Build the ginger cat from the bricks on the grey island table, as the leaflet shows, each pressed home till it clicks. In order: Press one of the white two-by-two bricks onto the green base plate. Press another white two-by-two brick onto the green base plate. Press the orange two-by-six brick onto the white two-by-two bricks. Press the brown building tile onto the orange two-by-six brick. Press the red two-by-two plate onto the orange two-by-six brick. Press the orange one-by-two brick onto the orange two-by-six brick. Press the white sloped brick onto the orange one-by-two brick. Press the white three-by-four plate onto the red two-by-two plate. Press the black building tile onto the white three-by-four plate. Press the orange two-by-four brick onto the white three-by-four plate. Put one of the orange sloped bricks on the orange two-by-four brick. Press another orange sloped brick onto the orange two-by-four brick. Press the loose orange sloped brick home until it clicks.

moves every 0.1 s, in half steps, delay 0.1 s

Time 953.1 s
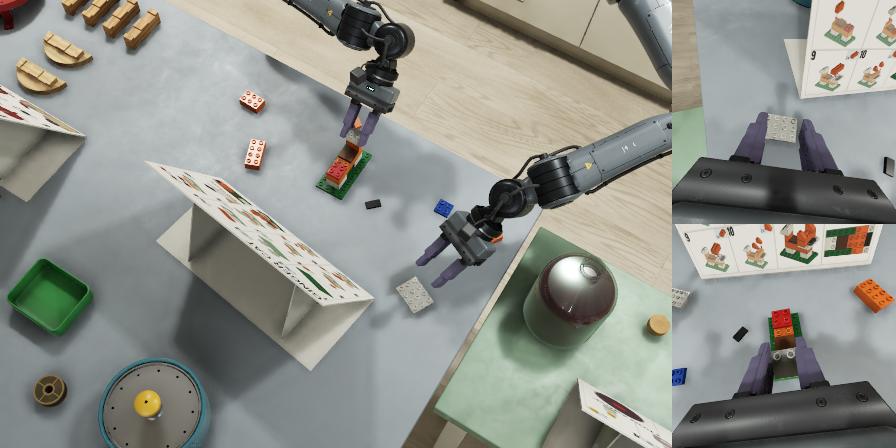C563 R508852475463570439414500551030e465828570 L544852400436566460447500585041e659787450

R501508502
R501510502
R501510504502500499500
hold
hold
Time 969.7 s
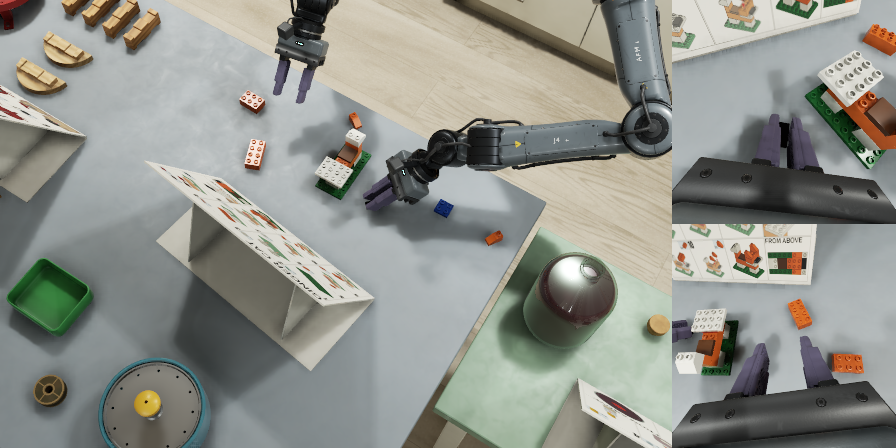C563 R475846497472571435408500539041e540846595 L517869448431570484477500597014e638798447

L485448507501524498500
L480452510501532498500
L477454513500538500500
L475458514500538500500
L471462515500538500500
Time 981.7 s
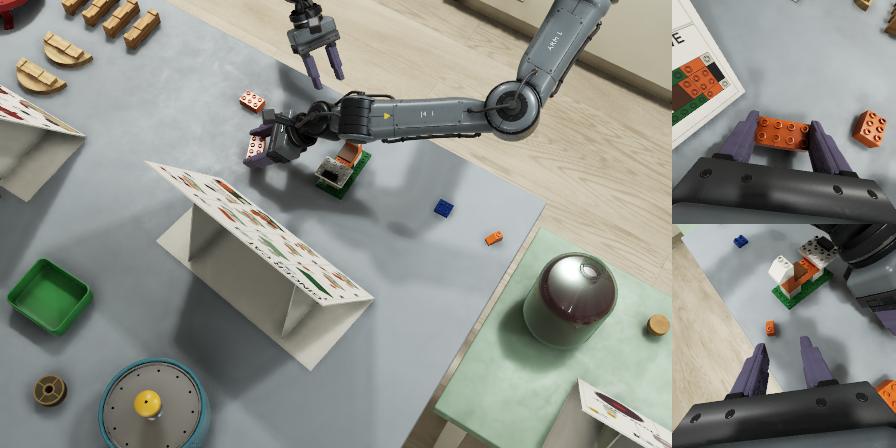C563 R496851510532575442412500452041e455812620 L455863477425565509512500599062e580802458

L531464486500464500500
L533466484500462500500
L536466481500462500500
L540472481499464498500
L544476480499464498500
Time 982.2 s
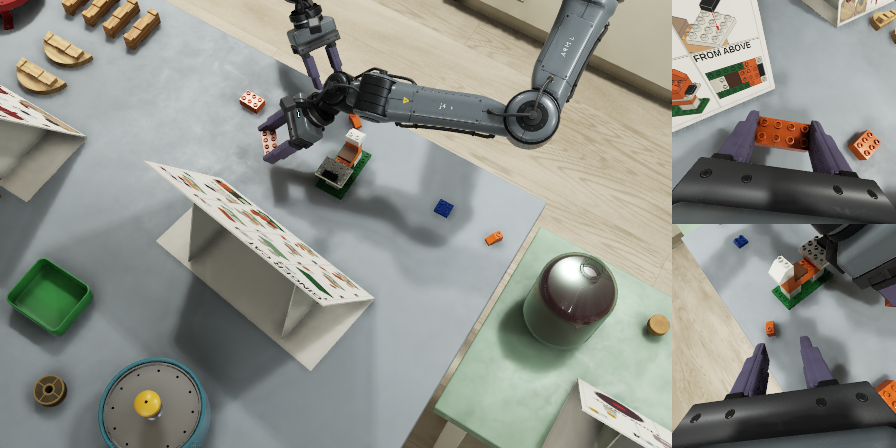C563 R496851510532575442412500452041e455812620 L464853472426565484478499598062e588803454

L546482480500462500500
L548488479500462500500
L550492480499462498500
L552496480499462498500
L550498480500462500500
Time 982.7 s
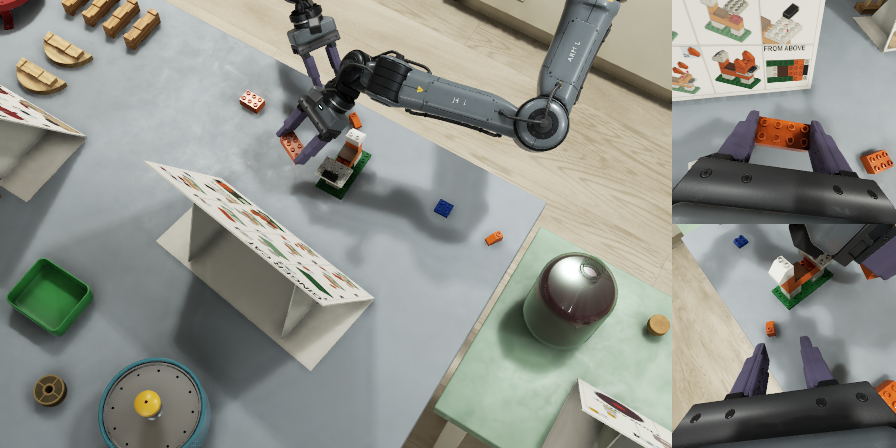C563 R497851510532575442412500452041e455812620 L478848467437566459445499584062e593808456

L553502482499462498500
L553504482499462498500
L551506482500464500500
L549508483499468498500
L538512488499480498500
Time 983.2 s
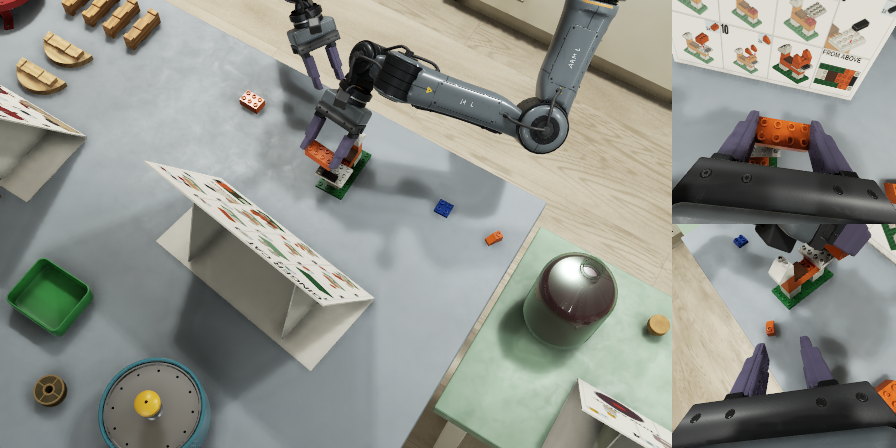C563 R496851510532575442412500452041e455812620 L493848461455566440419499559062e597822465

L524516495
L511512496
L503506497500500500500
L498502501
hold
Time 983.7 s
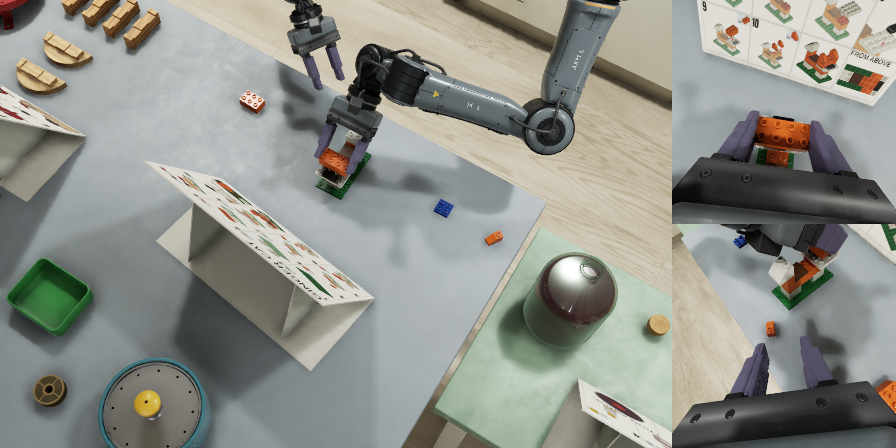C563 R497851510532575442412500452041e455812620 L499851459461566435414500552062e600824466

hold
hold
L500506500
L500510500
L500510500
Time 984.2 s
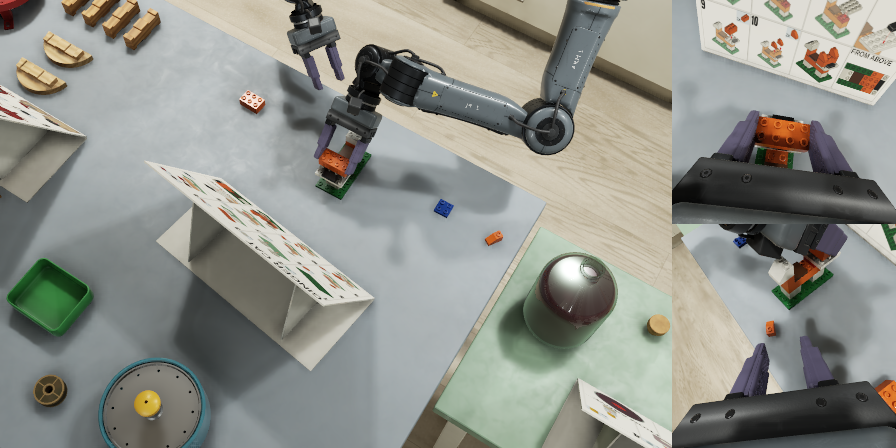C563 R497851510532575442412500452041e455812620 L499852460461566436414500552062e600824466

L500508500
L501508502
L501508502
L502512499
L502518501
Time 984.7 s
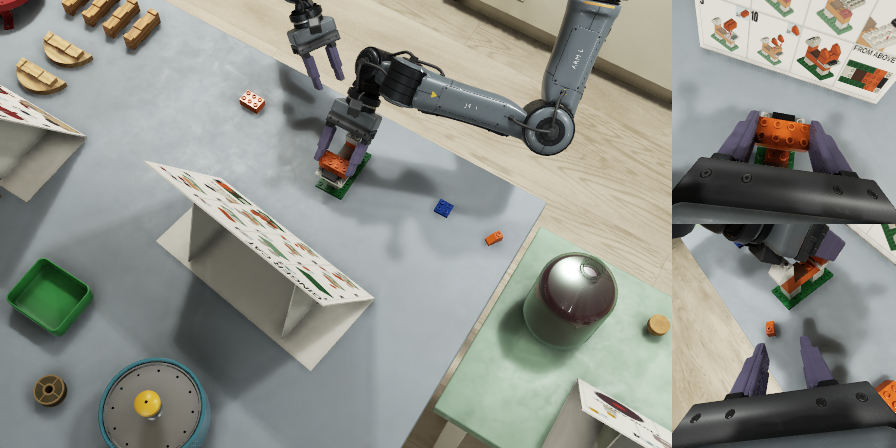C563 R497851510532575442412500452041e455812620 L499853460461566435414500551062e600822464

L503524503503502497500
L503530503
hold
hold
L502512501
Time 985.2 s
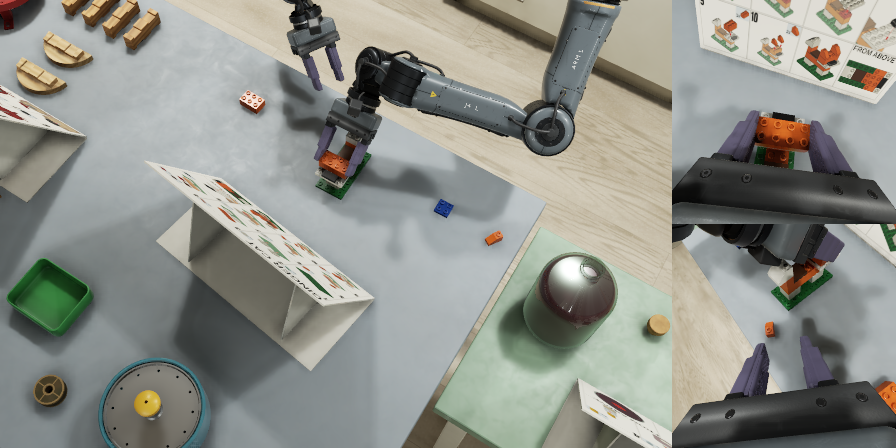C563 R496851509532575442412500452041e455812620 L499853460461565435414500551062e600822464

L500498500502500499500
L500492500
L501490496
L499494498
hold
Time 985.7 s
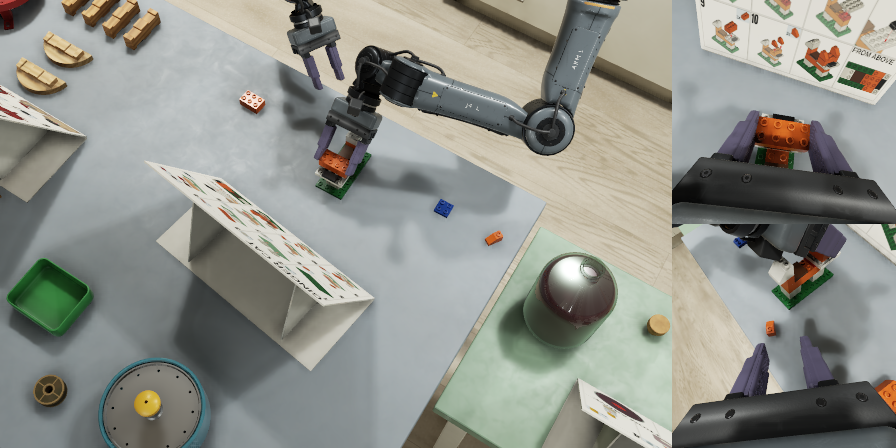C563 R496851510532575442412500452041e455812620 L499852459461566436414500551062e600823465

hold
hold
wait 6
L502502499
L502506499
L500508500
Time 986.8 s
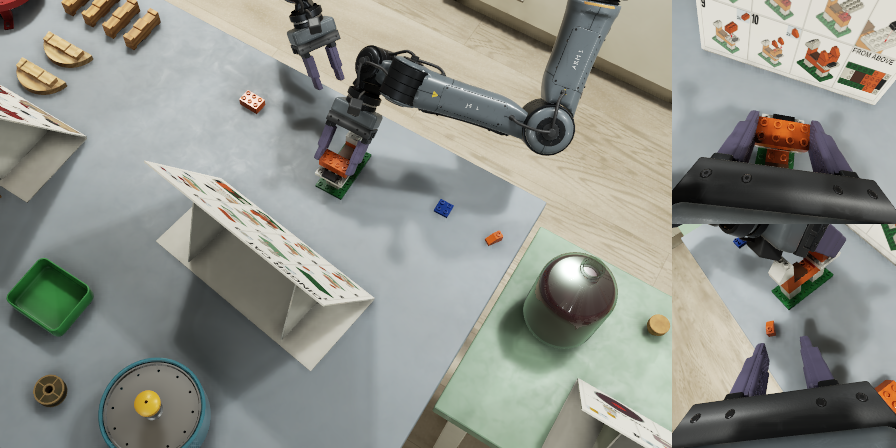C563 R497851510532575442412500452041e455812620 L499852459461566435414500551062e600823465

L500508500
L500508500
L501510502
L503516503501500498500
L503522503503502497500
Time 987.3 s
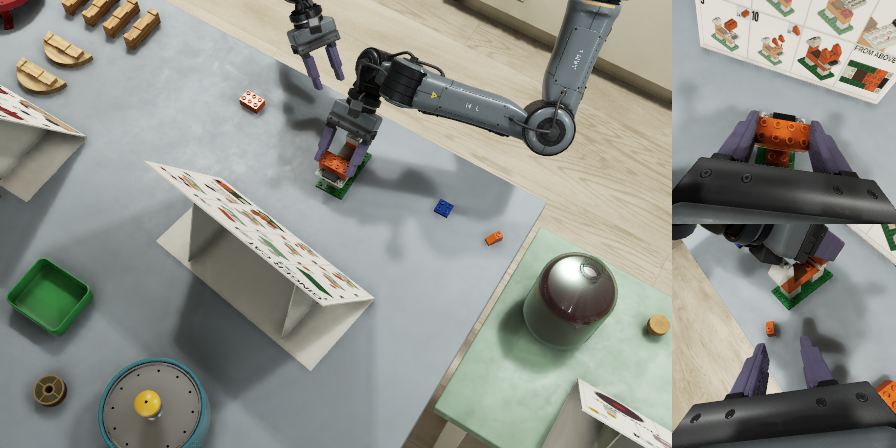C563 R496851510532575442412500452041e455812620 L499854459461565435414500551062e600822464

L504526505
L504524505
hold
hold
L503510503
L500502500500500500511
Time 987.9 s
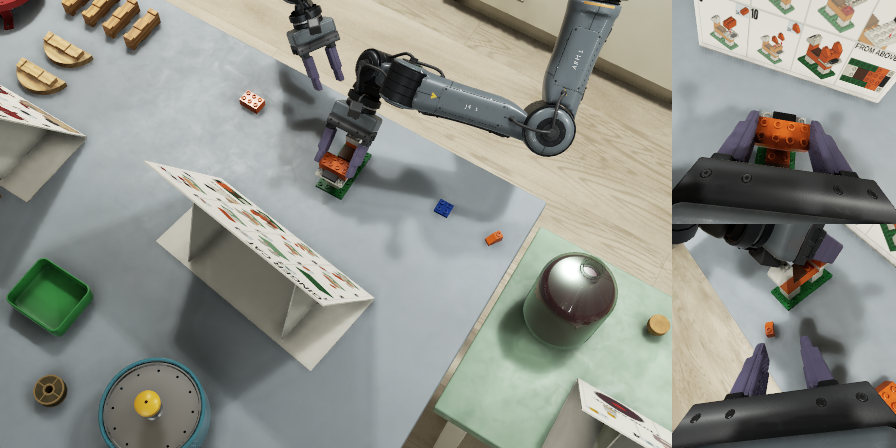C563 R496851509532575442412500452041e455812620 L499854459461566435414500552062e600822464

L500498500
hold
hold
hold
hold
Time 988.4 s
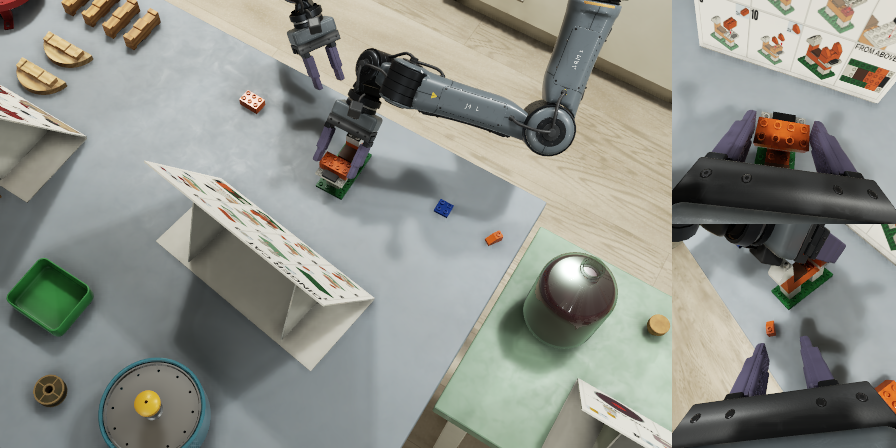C563 R496851510532575442412500452041e455812620 L499854459461566435414500552073e600822464

hold
L500492500
R503502497500500500490 L500480500
R519514488 L502462499
R535526477 L511448496
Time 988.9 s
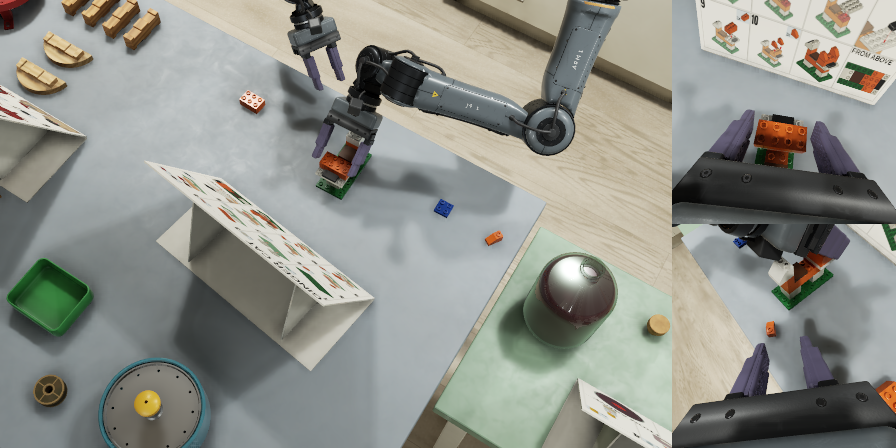C563 R497851509532575442412500452041e455812620 L499851459461566436414500552073e600823465

R544530472 L543448489500496500500
R544530472498500501500e535550470 L571458480502494499500
R537526478 L590474474501490498500
R529520485 L599488474501488498500
R514510490 L598496472502488499500
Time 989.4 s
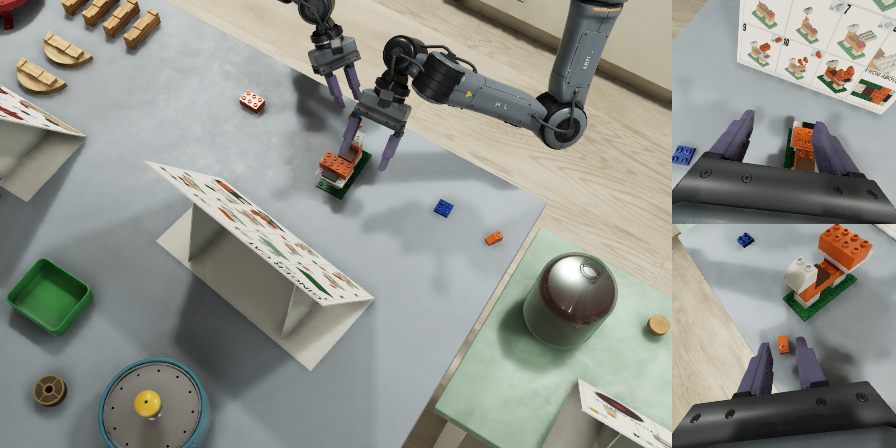C563 R507858503532574441413500451031e462824612 L513840456464567435412500548073e610835477

L598500472502488499500
L597502474501488498500
L597502474503488497500
L592504474504490499500
L587510475502490499500
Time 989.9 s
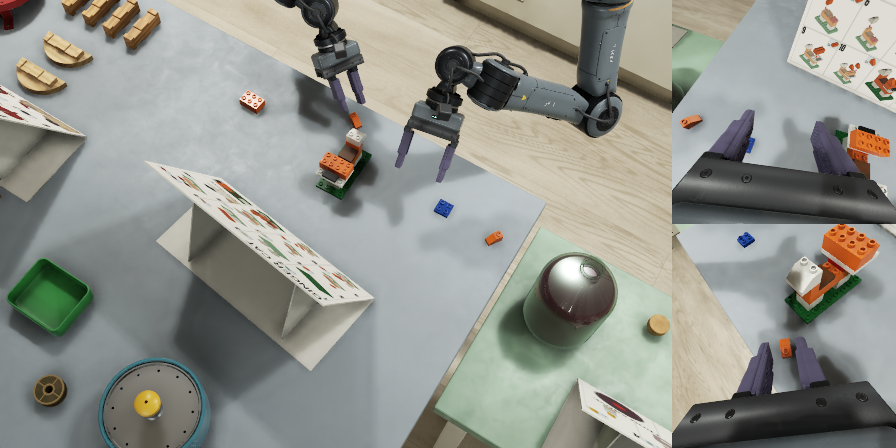C563 R509860502532574441413500452031e464826611 L543840448473570434407500537073e631842489

L573516480499490498500
R500500500 L560520484501492498500
L534528489502494499500
L514532498
L505520496500498500500
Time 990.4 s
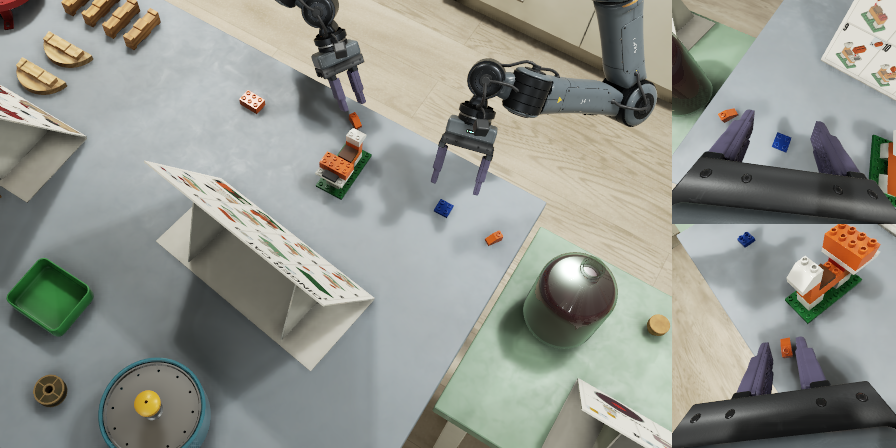C563 R509860502532574441413500452031e464826611 L559846444478571433405500531073e649839494

hold
hold
hold
hold
hold
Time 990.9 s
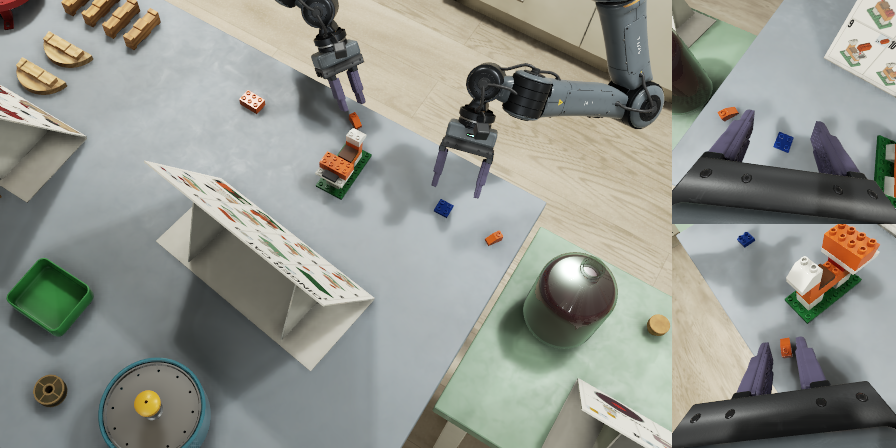C563 R509860502532574441412500452031e464826611 L559847443478571433405500530073e651837491

hold
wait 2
R507512489
R513524479500498500500
R512528478
R509526483500498500500
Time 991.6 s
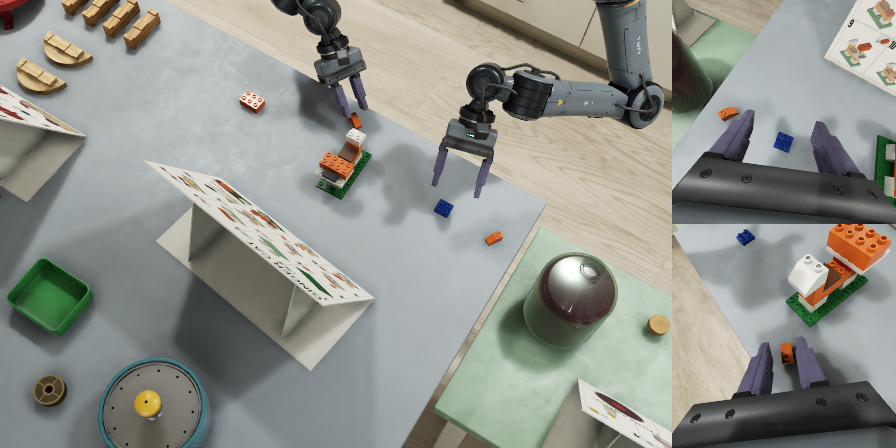C563 R511863499533574442413500451031e465828609 L559847443478571433405500530073e651837491

R506524492
R501520498
R500512500
R500504500
hold
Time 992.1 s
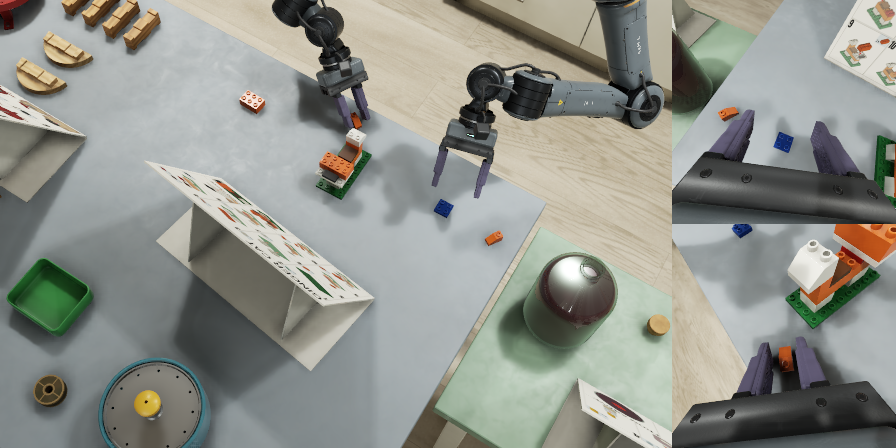C563 R512868497533574442413500450031e468831608 L559847443478571433405500530073e651837491

R500500500500500500468
hold
hold
hold
hold
hold
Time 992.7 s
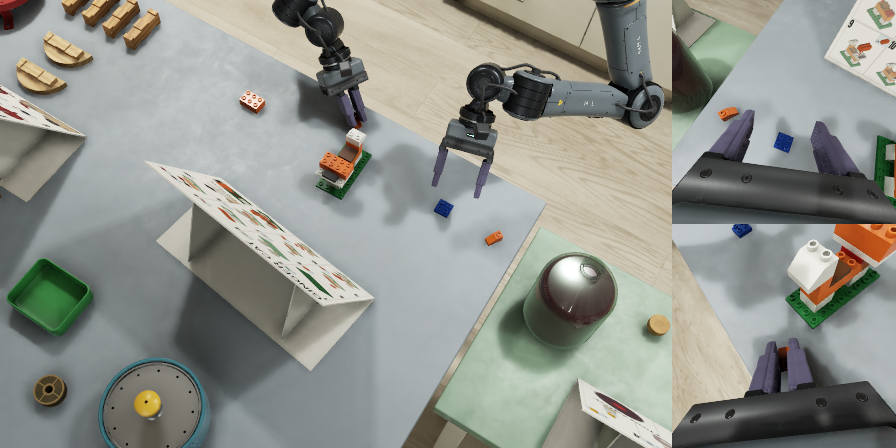C563 R512868497533574442413500450014e468831608 L559847443478571433405500530073e651837491

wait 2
R500470500
R500438500
R498414499
R500404492500502500500
R498420480502510499500e447460430
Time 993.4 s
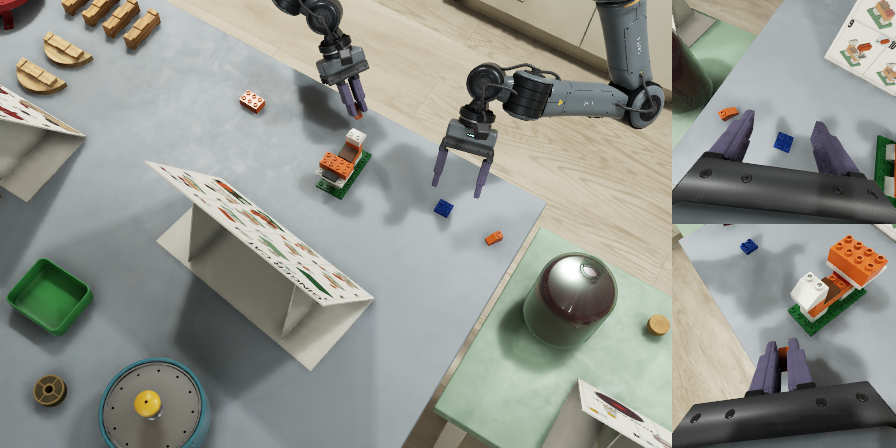C563 R512856497533574442413500450014e463828603 L559847443478571433405500530073e651837491

R498442465502522499500e448454426
R496462459500530500500e462462430
R496478459500534500500e473468431
R496488459500536500500e480468427
R495492458500538500500e487470418
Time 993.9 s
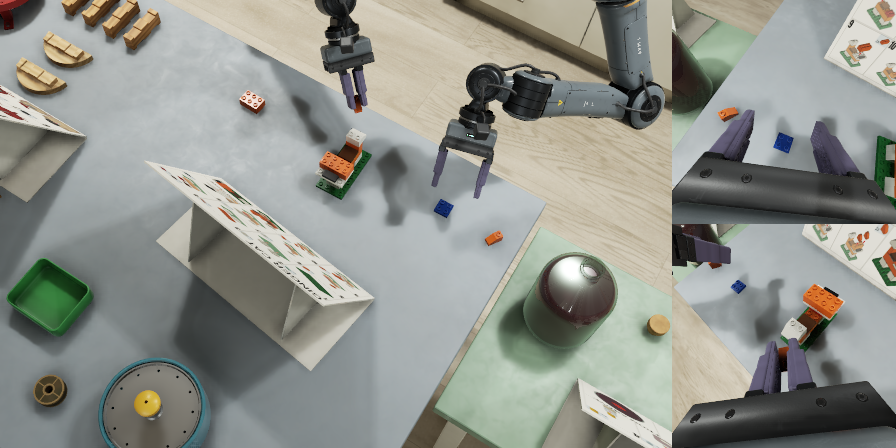C563 R511841488520574436404500470014e452817583 L559847443478571433405500530073e651837490

R495496458500538500500e493464410
R496498459500536500500e498456404
R495500462502534499500e501448401
R496500466502532499500e497418396
R498500465500530500500e498382392
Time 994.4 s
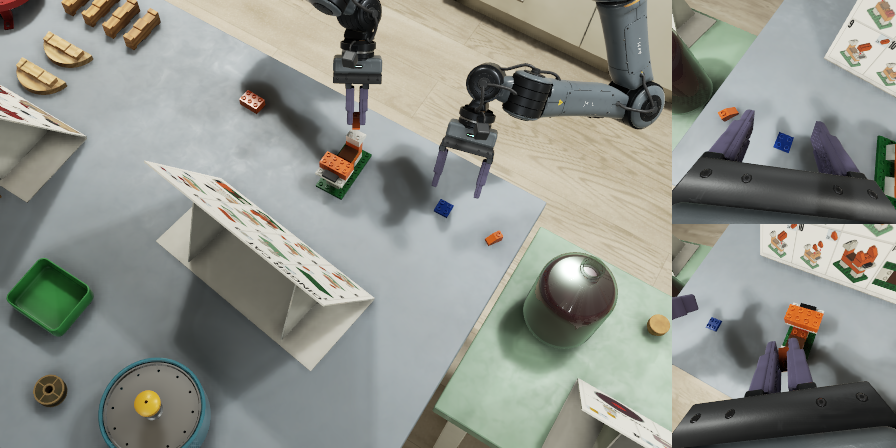C563 R510840477497574433400500505014e450806559 L559847443479571433405500530073e651837490

R496502466500532500500e513364387
R494504466502534499500e535362391
R493506464502536499500e557372399
R493508464502536499500e570400416
R494516473502532499500e566434436
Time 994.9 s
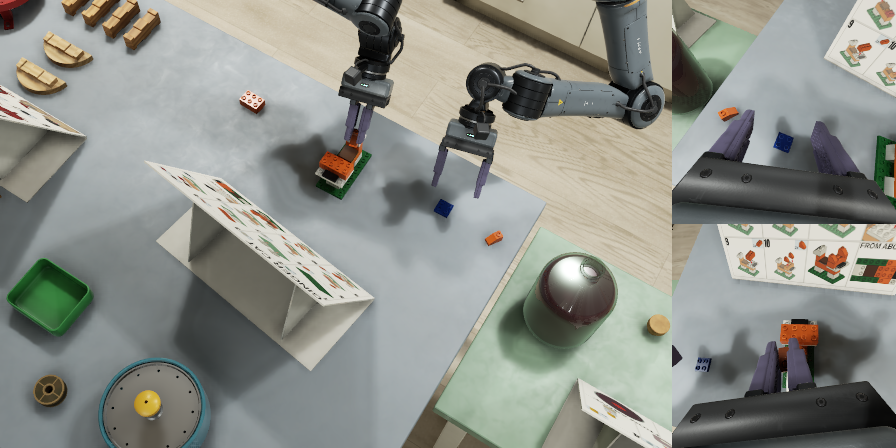C563 R509841467477574437407501536014e457772529 L559847443478571433405500530073e651837490

R497518484502522499500e548464460
R500510494500510500500
R500502500500504500500
hold
hold
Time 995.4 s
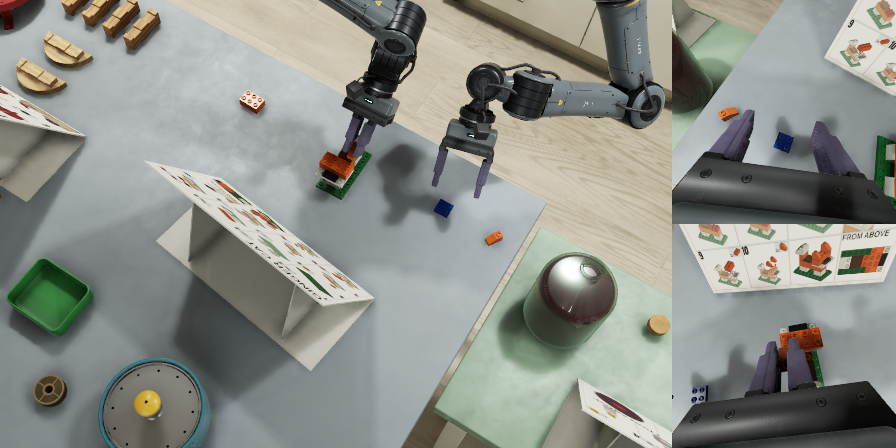C563 R508844463466575443414500552014e468762520 L559847443478571433405500530073e651837491

hold
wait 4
R494502487e502486499
R487504477e502472499 Le501498498
R484504476e499478502
R487506479e499486502
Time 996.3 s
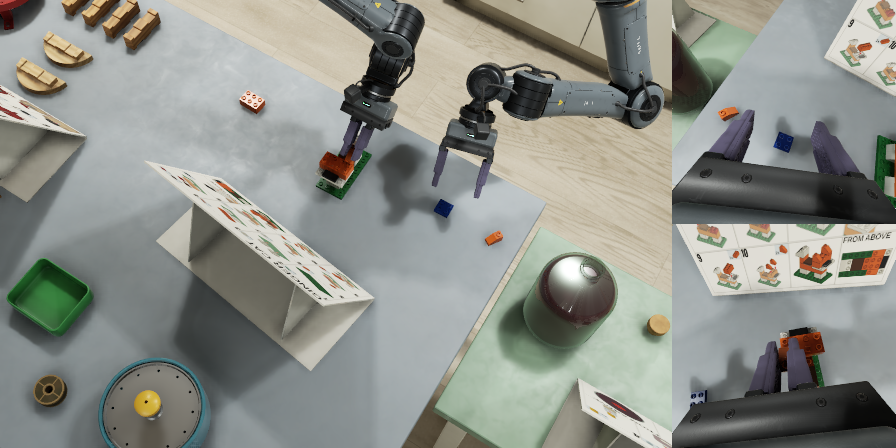C563 R506845460466575443414500552014e468760519 L559847443478571433405500530073e651837491

R491510486e504486499
R495510491e506486498
R499508496
R500510500
R501510502
